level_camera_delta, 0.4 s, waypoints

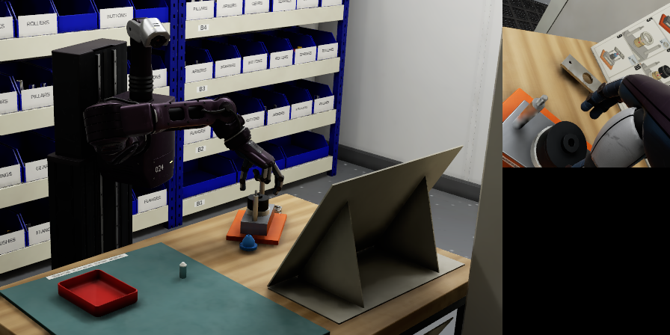R 46 653 1836, 0 100 0, 99 0 -16, 64, tips 12 1 105, 20 77 105, 6 77 106, -8 34 55, -18 32 50. Base. Camera 759, 1 31 95, 100 -4 0

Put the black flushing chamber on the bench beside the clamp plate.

R500528500500500500487t500506500i500492500m500492500r500500500l500500500 B500500500
